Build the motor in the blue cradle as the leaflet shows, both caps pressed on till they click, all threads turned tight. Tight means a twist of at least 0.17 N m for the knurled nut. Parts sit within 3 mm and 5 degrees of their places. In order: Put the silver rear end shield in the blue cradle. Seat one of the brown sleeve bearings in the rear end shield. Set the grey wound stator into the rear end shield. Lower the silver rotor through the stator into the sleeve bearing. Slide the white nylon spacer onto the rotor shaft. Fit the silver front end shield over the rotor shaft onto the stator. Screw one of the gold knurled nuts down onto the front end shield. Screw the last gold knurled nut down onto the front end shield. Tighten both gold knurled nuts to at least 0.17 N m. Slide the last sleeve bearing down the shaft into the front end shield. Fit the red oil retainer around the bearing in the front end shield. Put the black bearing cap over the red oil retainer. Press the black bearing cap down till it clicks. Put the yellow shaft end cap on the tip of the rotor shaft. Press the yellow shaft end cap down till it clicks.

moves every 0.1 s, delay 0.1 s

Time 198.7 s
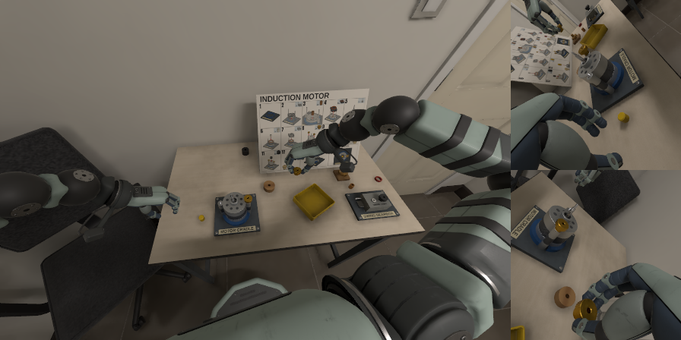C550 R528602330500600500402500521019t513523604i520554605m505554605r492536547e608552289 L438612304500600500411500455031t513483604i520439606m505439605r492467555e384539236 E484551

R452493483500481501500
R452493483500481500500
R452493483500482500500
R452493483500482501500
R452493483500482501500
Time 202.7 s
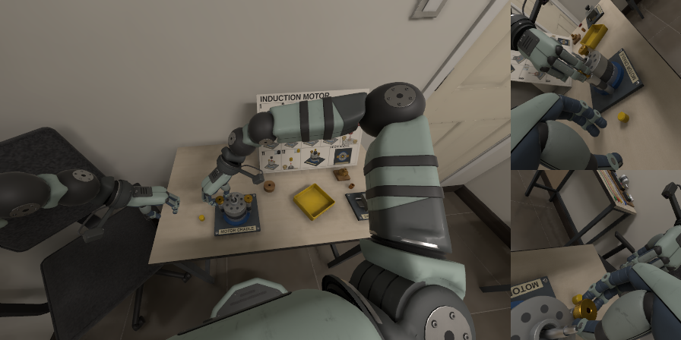C550 R473614312500600499413500451018t513523605i520553605m505553604r492536547e559541315 L438612304500600500411500455031t513483604i520439606m505439605r492467555e384539236 E484551

R501501499500515501500
R501501499501519500500
R501500499501519500500
R501500499500519500500
R501501499500522500500
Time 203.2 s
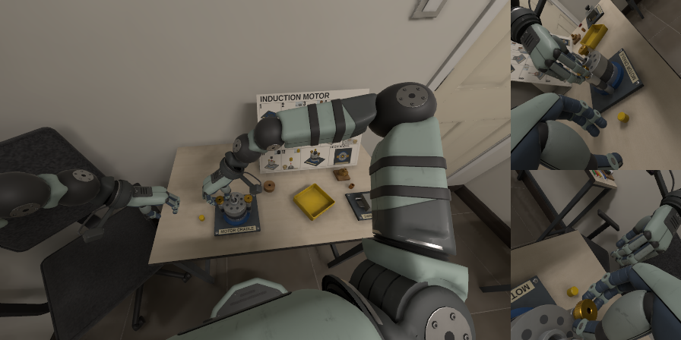C550 R473614312500600500402500480018t512523605i520553605m505553604r492536547e563541314 L438612304500600500411500455031t513483604i520439606m505439605r492467555e384539236 E484551

R501501499501534499500e499495498
R501500498501546500500
R501500498500551500500
R501500498500551501500
R501500497500549501500
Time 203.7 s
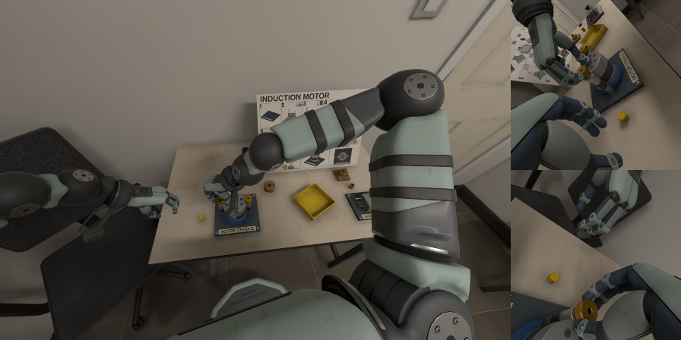C550 R474614312500600500416500554018t512523604i520553605m505554605r492536547e554532309 L438612304500600500411500455031t513483604i520439606m505439605r492467555e384539236 E484551

R500499497500549500500t504513497
R500499497500551500500e432481470
R500499496501553500500e432485461
R499499496501555500500e437490457
R499499497501555500500e446502466
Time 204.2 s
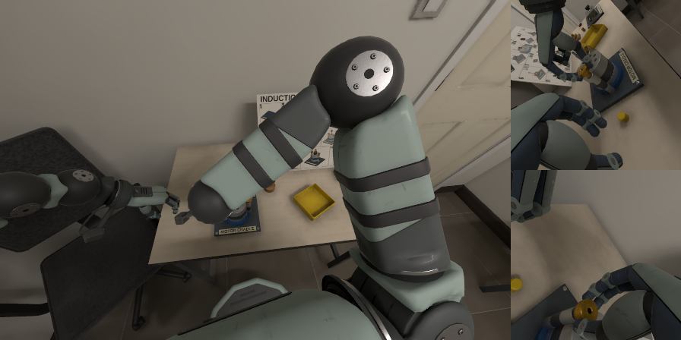C550 R474614312501600500493500600018t512524604i520554605m505555605r492536547e522522292 L438612303500600500411500455031t513483604i520439606m505439605r492467555e385539236 E484551

R500500497500542501500
R500500498500520501500t505511497m500493498
hold
hold
hold
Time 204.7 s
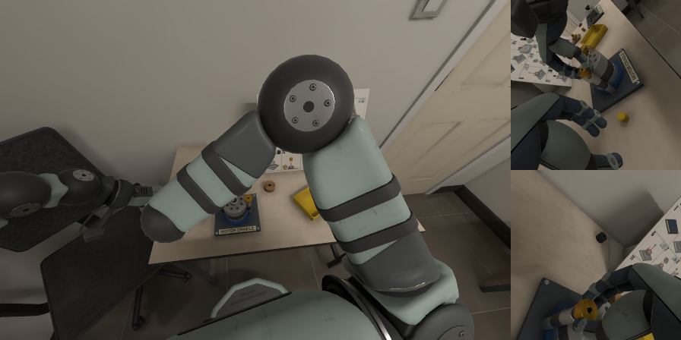C550 R474614312500600501530499595018t513524605i520554605m505554605r492536547e513524288 L438612304500600500411500455031t513483604i520439606m505439605r492467555e385539236 E484551

R499500498499498500500t501505499i499496499m500497499
R499500498499496500500t499500500i500501500m500501500e501497498
R499500497500492500500t500499500e503493494
R499499498500486500500t500499500m500501500
R500499499500472500500t500499500i500500499
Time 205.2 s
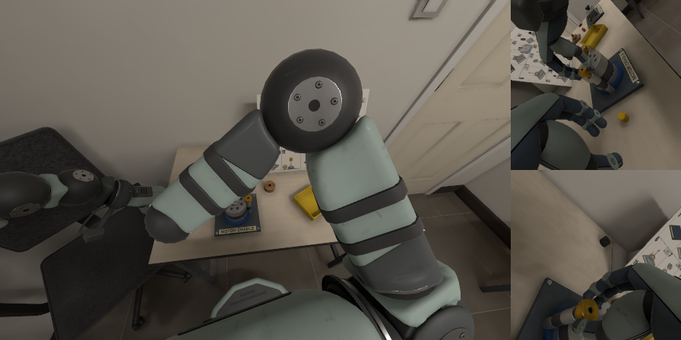C550 R474614312500600501519499598022t512523605i520557606m505557606r492536547e515522287 L438612304500600500411500455031t513483604i520439606m505439605r492467555e385539236 E484551

R502500501500457500500t500498500i500501500m500500499
R503500500500450499500t500496500i500504500m500502499
R503499500500449499500
R502499500500449500500r500499502
R501500500500451500500r500499504e563523536
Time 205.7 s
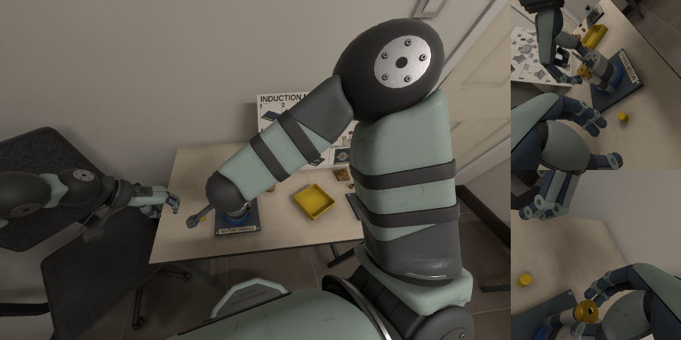C550 R474614312500600500438500579028t512519605i520560605m505560605r492536548e540521299 L438612304500600500411500455031t513483604i520439606m505439605r492467555e385539236 E484551

R501500500500451499500r500498505
R501500500500450499500r500499505
R501499500500449500500r500499504
R501499500500448500500
R500499500500448500500
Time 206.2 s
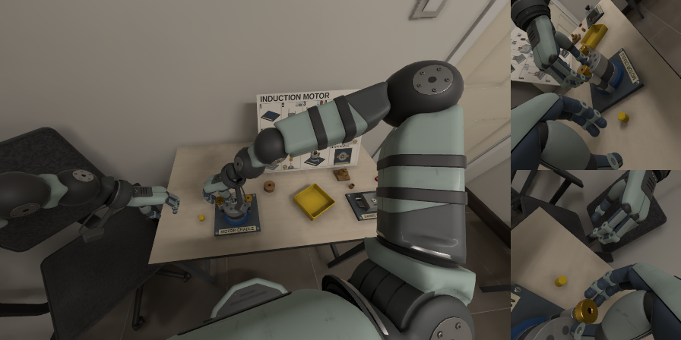C550 R473614312501600500400501501029t512519605i520560605m505560605r492533555e561533310 L438612304500600500411500455031t513483604i520439606m505439605r492467555e384539236 E484551

R500500499500447500500
R500500499501447500500
R500500499500447500500
R500499498500448500500
R501499498500448500500r500500501
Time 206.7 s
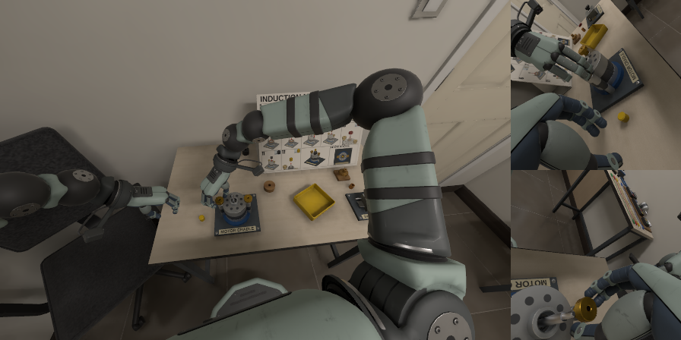C550 R473614312500600500441500419029t512519605i520560605m505560605r492533555e547535311 L438612303500600500411500455031t513483604i520439606m505439605r492467555e384539236 E484551

R501499498500448500500
R501499498500450499500
R501499498500465499500
hold
R502500500500497500500
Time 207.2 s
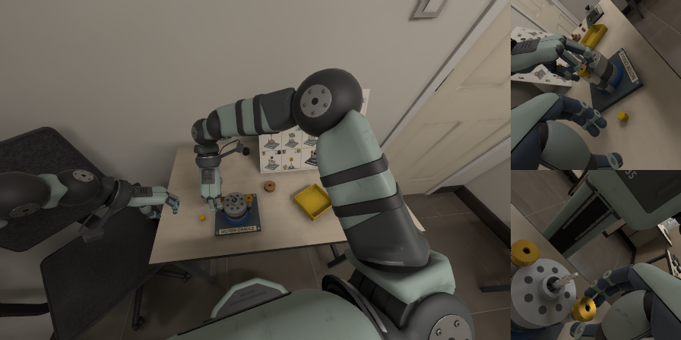C550 R474614312501600500506500400029t512519605i520560605m505560605r492533556e526533305 L438612304501600500411501455031t513483604i520439606m505439605r492467555e385539236 E484551

hold
hold
R501499498
hold
hold
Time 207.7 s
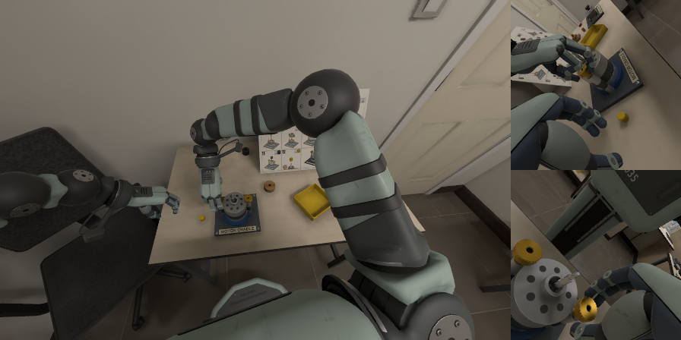C550 R473614312501600500506500400029t512519605i520560605m505560605r492533556e525533305 L438612303500600500411500455031t513483604i520439606m505439605r492467555e385539236 E484551

R503499498
R503499497
hold
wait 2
R502499499t500503500i499497500m500498501
Rt500506500i499494500m500496501
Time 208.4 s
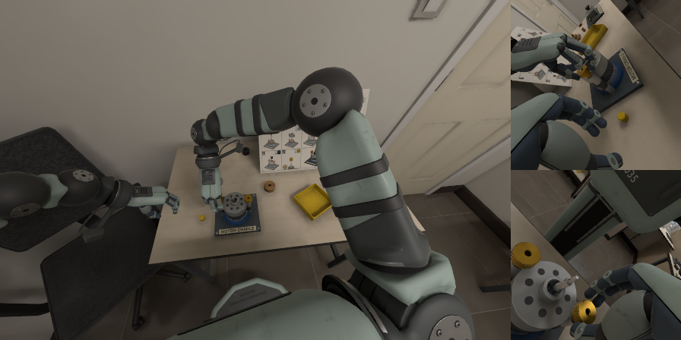C550 R474614312501600500506500400029t512519605i520560605m505560605r492533556e526532304 L438612303500600500411500455031t513483604i520439606m505439605r492467555e385539236 E484551

Rm500495500
Rt501500500i500494500m500494500
Ri500495500m500494500
Ri500499500m500495500
Rt501505499i500498499m500499499
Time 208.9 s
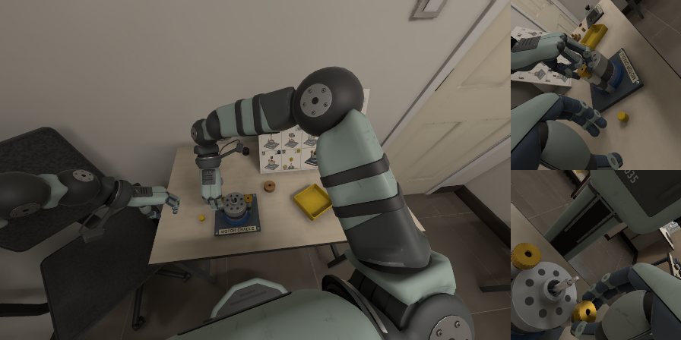C550 R474614311501600500506500400021t512519605i520553606m505553606r492533556e526532304 L438612303500600500411500455031t513483604i520439606m505439605r492467555e385539236 E484551

Rt501511498i500497499m500498498r500501499
Rt501514497i499495499m500497498r500500497
Rm500496498
R501500499500508501500i499494498m499495498
R501500499500528501500r500500498
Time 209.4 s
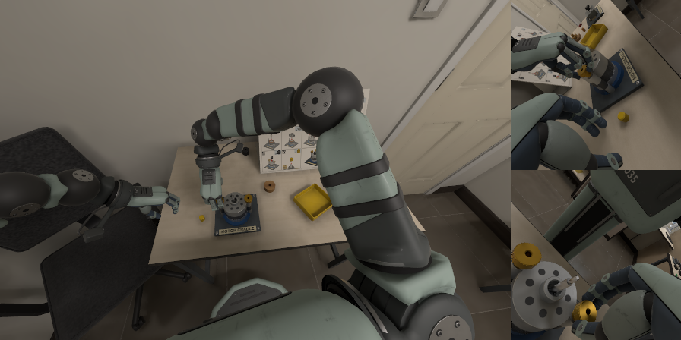C550 R474614311501600500505500400019t512521605i520553606m506553605r492534553e527532305 L438612303500600500411500455031t513483604i520439606m505439605r492467555e385539236 E484551

R501500500500546500500r500500498e550509521
R502500500500553500500t502513497i499494498r500500498
R502500500500553500500r500500498
R501500500500554500500i499493498m500495498r500500498
R501500500500554501500m500494498r500500498e540505501
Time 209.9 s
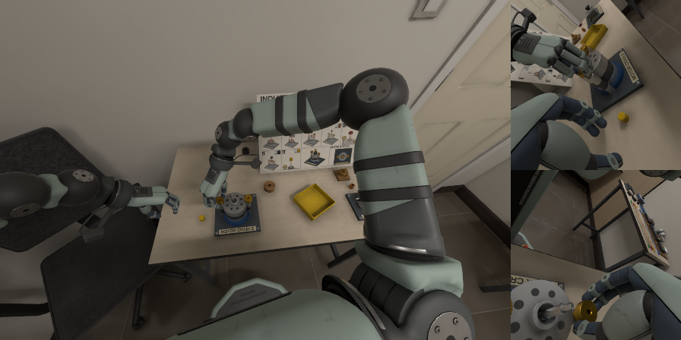C550 R474614312501600500430501429018t511522604i520553605m505553605r492534550e553536312 L438612303500600500411500455031t513483604i520439606m505439605r492467555e384539236 E484551

R501500500501554501500
R502500499500553500500
R502500499500553500500r500501499e501488493
R502500499500553500500
R501500498501552500500
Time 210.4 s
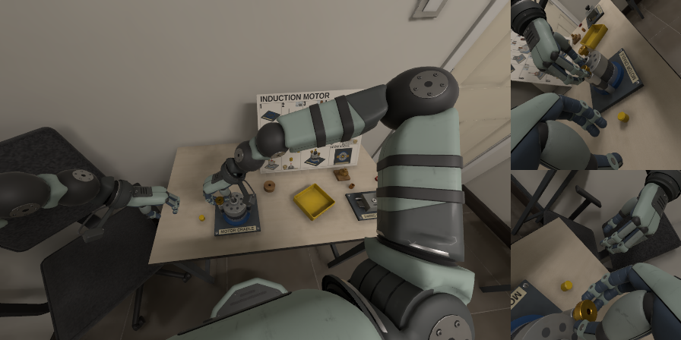C550 R474614312500600500402500518018t511523604i521553606m505553605r492534548e559531308 L438613303500600500411500455031t513483604i520439606m505439605r492467555e385539236 E484551

R501500498501550500500
R501500498501549500500t504511497i498492497r500501499
R501500498500549500500e438481470
R500500498500551500500
R500500498500553500500
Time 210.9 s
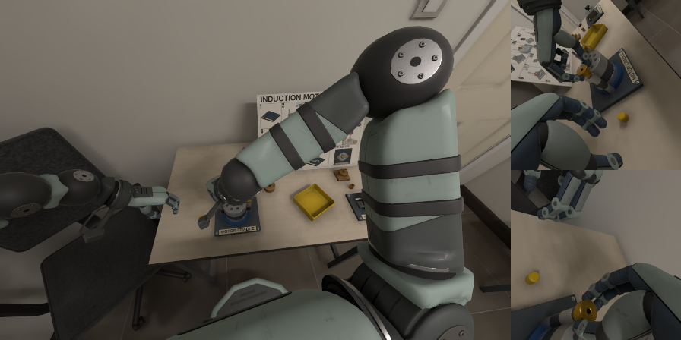C550 R474614312500600500453500588018t512523604i520553605m505553605r492535547e531520295 L438613303500600500411500455031t513483604i520439606m505439605r492467555e385539236 E484551

R500500498501554500500
R500500498500552500500e454515484
R501500498500536500500
R501500498
hold
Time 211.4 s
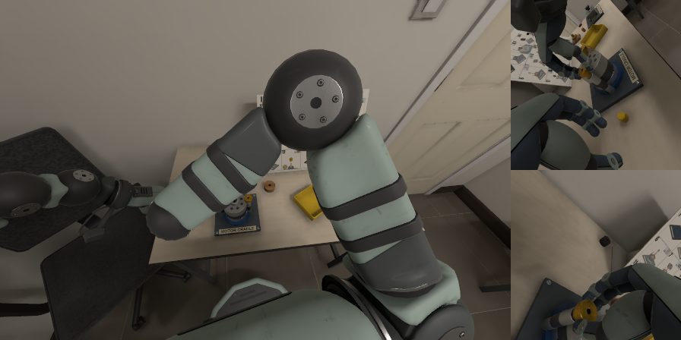C550 R474614312500600500529500596018t512522604i520553605m505553605r492535547e513523287 L438613304500600500411500455031t513483604i520439606m505439605r492467555e385539236 E484551

R500500497500500500500
hold
hold
R500499498500498500500t502509498i499493498m500495498r500501500
R500499498500496500500t501503499i499497499m500498499e501497497
